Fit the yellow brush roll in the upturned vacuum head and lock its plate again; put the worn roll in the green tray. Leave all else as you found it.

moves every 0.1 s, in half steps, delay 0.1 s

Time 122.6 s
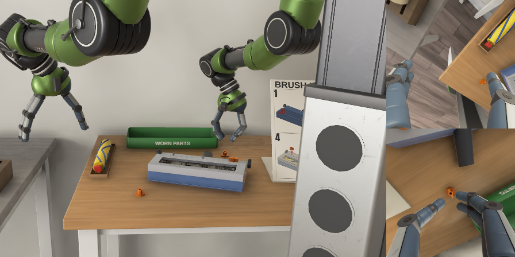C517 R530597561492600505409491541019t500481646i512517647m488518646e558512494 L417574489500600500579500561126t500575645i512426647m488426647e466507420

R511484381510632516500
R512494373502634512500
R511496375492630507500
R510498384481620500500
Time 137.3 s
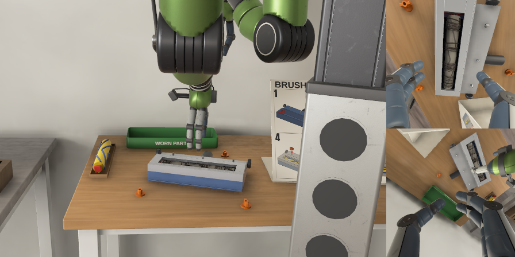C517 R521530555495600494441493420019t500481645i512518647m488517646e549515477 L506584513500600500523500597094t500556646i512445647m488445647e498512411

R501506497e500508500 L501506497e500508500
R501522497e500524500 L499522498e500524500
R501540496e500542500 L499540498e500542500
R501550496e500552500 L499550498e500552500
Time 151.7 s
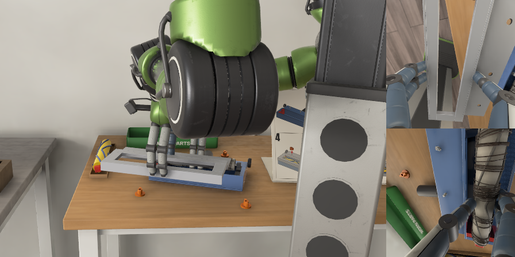C517 R509596528506596528479529407033t500533636i512582643m488583643e580517477 L486579456500600500522500597077t500547645i512453647m488453647e505519356

R500464500
hold
hold
hold
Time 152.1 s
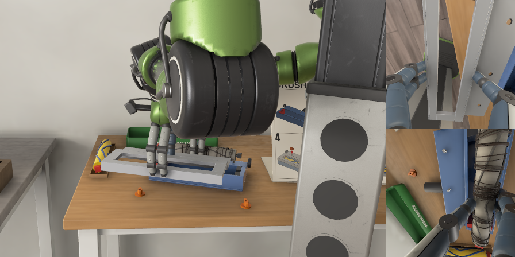C517 R509590528506596528479529407032t500533636i512582642m488582643e582516477 L486579456500600500522500597077t500547645i512453647m488453647e505519356

hold
R496498506498512501500
R490498514497526503500
R482498528495548504500
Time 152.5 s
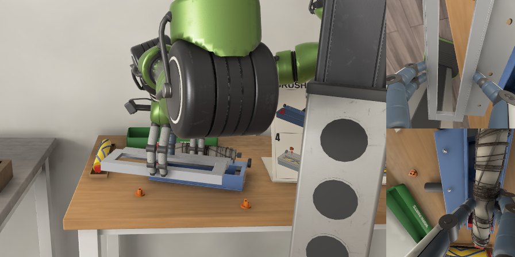C517 R509589528506596528476529407032t500533636i512582642m488582643e582516477 L486579456500600500522500597077t500547645i512453647m488453647e505519356

R475500538496566506500
R468500547494582506500
R464498555494592506500
R461496558494598508500
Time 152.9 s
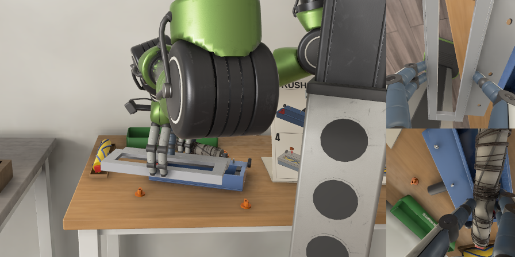C517 R505590533512597522446525420032t500533636i512582642m488582643e570520476 L486579456500600500522500597077t500547645i512453647m488453647e505519356

R462496560493600511500
R463496564495596523500
R464496566500590536500
R466496565504588547500
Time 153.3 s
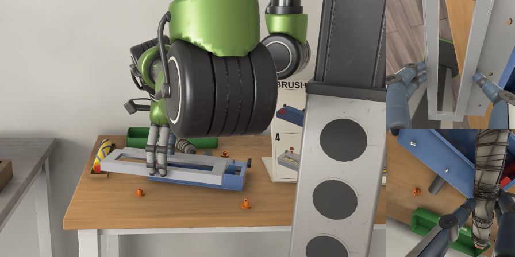C517 R500590542513598513411517457032t500533636i512582642m488582643e550524482 L486579456500600500522500597077t500547645i512453647m488453647e505519356

R467496563508586552500
R470496558508588552500
R469496556509588550500
R468498554508592546500
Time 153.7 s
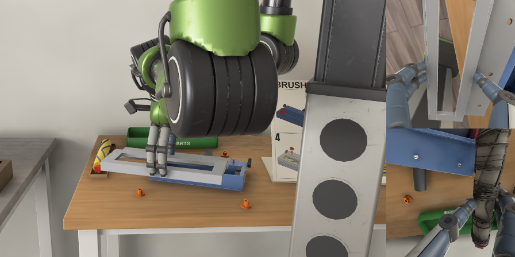C517 R494590552493599515400493501032t500533636i512582643m488582643e544524486 L486579456500600500522500597077t500547645i512453647m488453647e505519356

R466500554504594541500
R463500558500596536500
R462500560494596532500
R462500560490598527500
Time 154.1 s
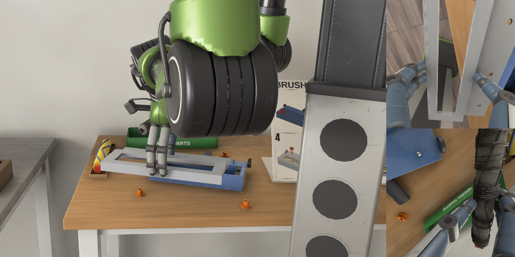C517 R488590561482595524417472548032t500533636i512582643m488582643e540524490 L486579456500600500522500597077t500547645i512453647m488453647e505519356

R464500560485598524500
R467500556481598517500
R468498554475598513500
R471496551469596507500
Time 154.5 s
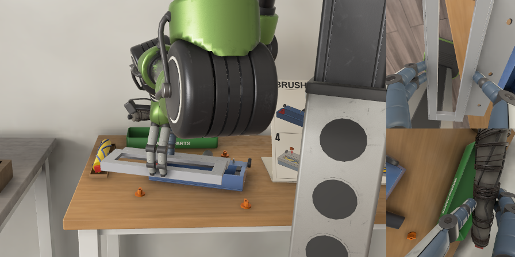C517 R482590570484595527455469584032t500533636i512582643m488582643e534523499 L486579456500600500522500597077t500547645i512453647m488453647e505519356

R474494545465594502500
R480492539461584497500
R484494531461572493500
R490508519467548491500
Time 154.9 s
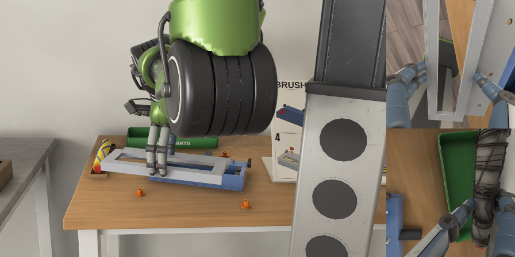C517 R478590577493599514501486599032t500533636i512582643m488582643e527519512 L486579456500600500522500597077t500547645i512453647m488453647e505519356

R496520508473526490500
R500522500
hold
hold
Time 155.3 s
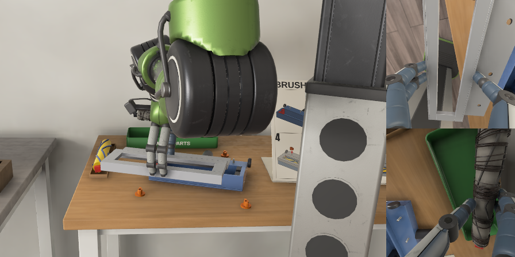C517 R478593579499600501516500599032t500533636i512582643m488582643e522514523 L486579456500600500522500597077t500547645i512453647m488453647e505519356

hold
hold
hold
hold
R501512497
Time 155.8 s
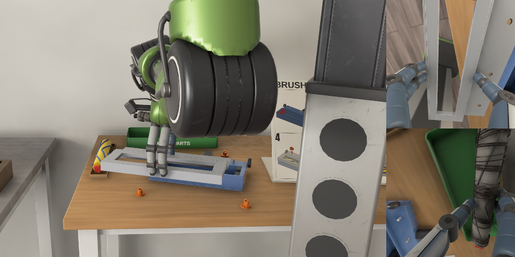C517 R478594579499600500516500599032t500533636i512582643m488582643e522513524 L486579456500600500522500597077t500547645i512453647m488453647e505519356

R501528497501500497500
R503546497
R501554497
R501558497
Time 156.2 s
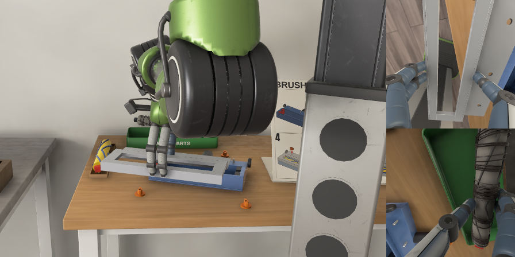C517 R478598579500600500516500599032t500533636i512582643m488582643e521513525 L486579456500600500522500597077t500547645i512453647m488453647e505519356

R501558497
R502550499
R502542499
R501526497
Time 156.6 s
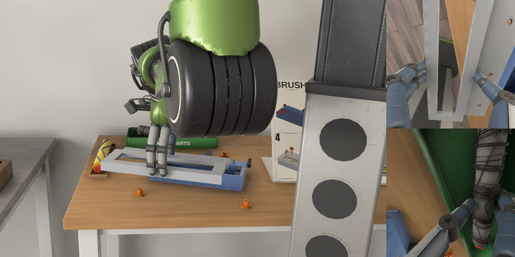C517 R478607579501600500516500599032t500533636i512582643m488582643e518509530 L486579456500600500522500597077t500547645i512453647m488453647e505519356

R501512497
hold
hold
hold
hold
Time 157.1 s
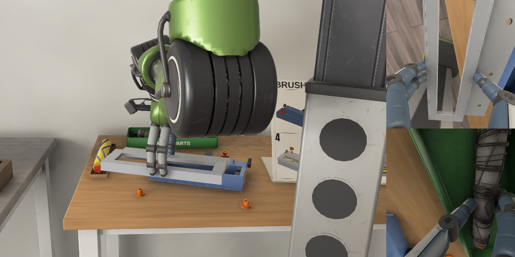C517 R478610579500600500516500599032t500533636i512582643m488582643e517507533 L486579456500600500522500597077t500547645i512453647m488453647e505519356

hold
hold
R501496497
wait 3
Rt500499500i500506497m500506497
Rt500499500i500516490m500516490
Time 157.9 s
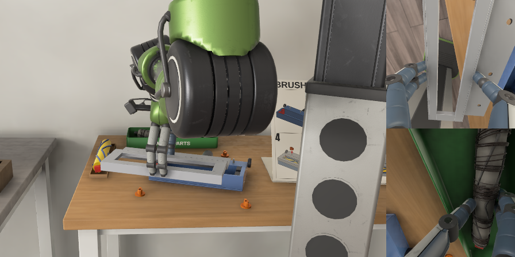C517 R478610579500600500516500599032t500533636i512582642m488582643e517507533 L486579456500600500522500597077t500547645i512453647m488453647e505519356

Rt500501500i500519487m500519487
Ri500511492m500512492
Ri500499500m500501500
Ri500494504m500494504
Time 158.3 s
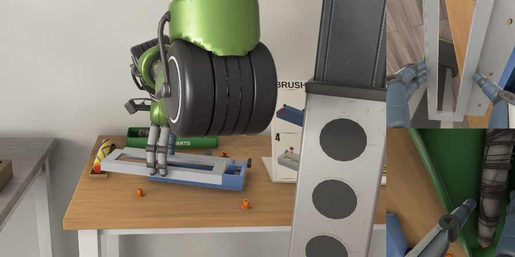C517 R478610579500600500516500599050t500533636i512599632m488600632e517507533 L486579456500600500522500597077t500547645i512453647m488453647e505519356

Ri500494504m500493505
hold
hold
hold
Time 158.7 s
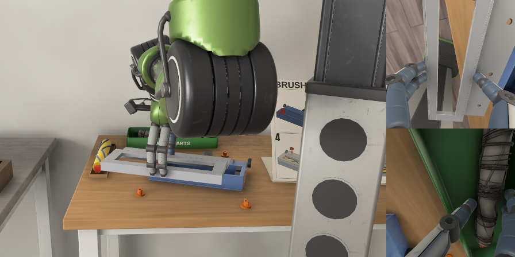C517 R478610579500600500516500599043t500533636i512593636m488593637e517507533 L486579456500600500522500597077t500547645i512453647m488453647e505519356

R501478497
R501454497501500502500
R501426497501498502500
R503406497
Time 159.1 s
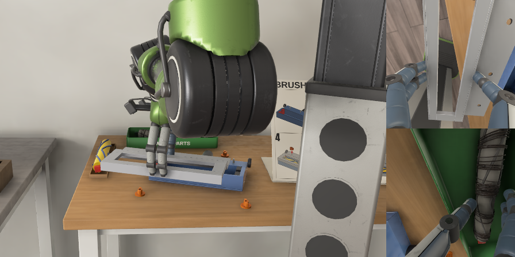C517 R478606579500600500516500599042t500533636i512592636m488593637e518509531 L486579456500600500522500597077t500547645i512453647m488453647e505519356

R503408497501498502500
R503422497
R503448497
hold
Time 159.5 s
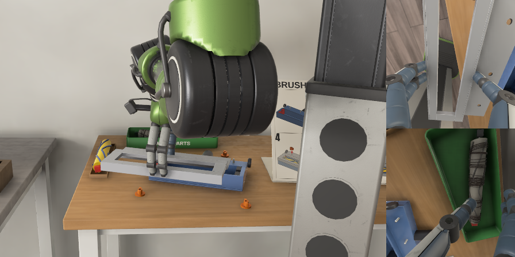C517 R478593579499600501515499599042t500533636i512592636m488593637e522514524 L486579456500600500522500597077t500547645i512453647m488453647e505519356

R501488497500500500500
hold
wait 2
Rt500499501
Rt500485510i500497503m500497502
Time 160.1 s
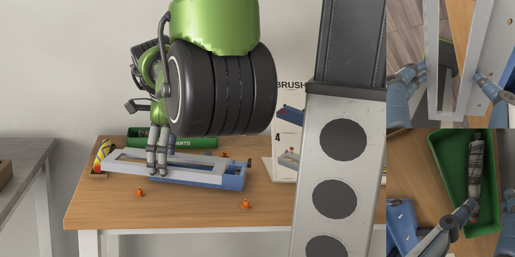C517 R478591579499600501515499599042t500533636i512592636m488593637e523514523 L486579456500600500522500597077t500547645i512453647m488453647e505519356

Rt500454519i500492506m500491505
Rt500424517i500486508m500486508
Rt500412502i500484508m500485508
Rm500489505
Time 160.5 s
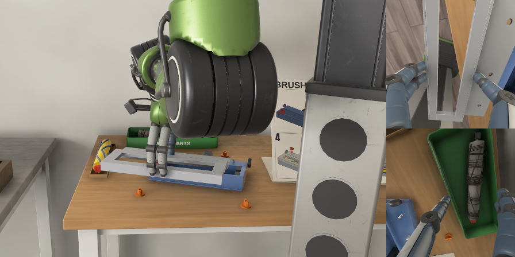C517 R478591579499600501515499599088t500477656i512583643m488583643e523514523 L486579456500600500522500597077t500547645i512453647m488453647e505519356

hold
Rt500484494
hold
R499498496500502500500t500500497i500495500m500495500
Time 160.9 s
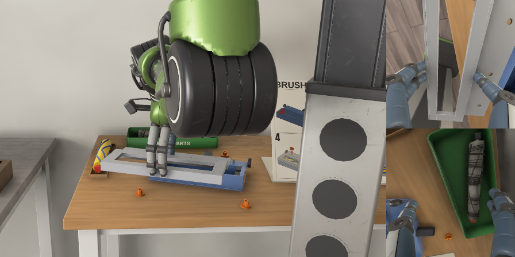C517 R478591579499600501515499599126t500428647i512575646m488574646e523514523 L486579456500600500522500597077t500547645i512453647m488453647e505519356

R490498489502510499500t500510499i500487500m500488500
R473498478501524497500i500488500m500488500
R447500457505546496500t500511500i500489500m500489500
R421500439506568494500t500511500i500489500m500489500
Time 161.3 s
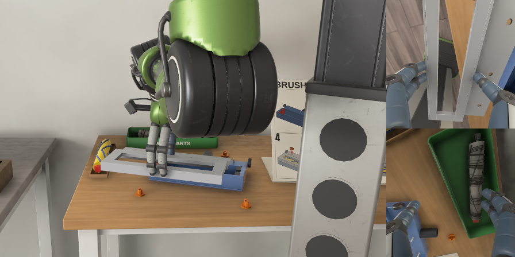C517 R476591577500600502522498598109t500436646i512562647m488562647e523515522 L486579456500600500522500597077t500547645i512453647m488453647e505519356

R394502417507590491500t500511500i500489500m500488500
R376502402509606490500t500510500i500489500m500489500
R364502393509616490500t500511500i500489500m500489500
R359502391510620492500t500511500i500488500m500488500
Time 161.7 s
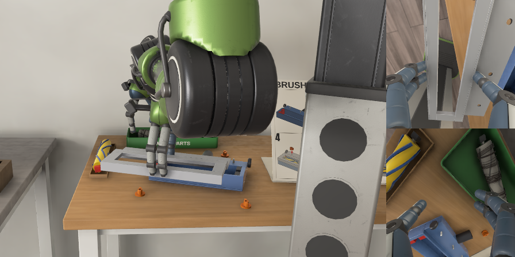C517 R460592566508600505562491578083t500449646i512549647m488548647e522517514 L486579456500600500522500597077t500547645i512453647m488453647e505519356

R367502395508614493500t500511500i500488500m500488500
R379502405509602495500t500511500i500488500m500488500
R402500422508582497500t500512500i500489500m500490500
R427500443506562498500t500505500i500495500m500495500
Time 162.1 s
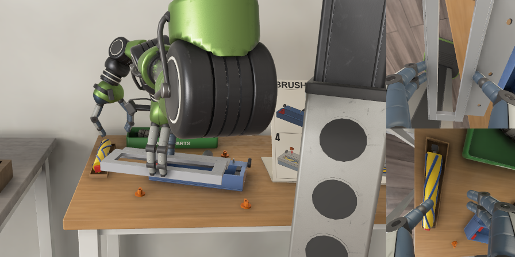C517 R441592551516599503594484530055t500462646i512535647m488534647e518519506 L486579456500600500522500597077t500547645i512453647m488453647e505519356

R454498466504538501500t500506500i500496500m500496500
Rt500507498i500495499m500494499
R493498492501508502500t500503500i500498500m500498500
hold
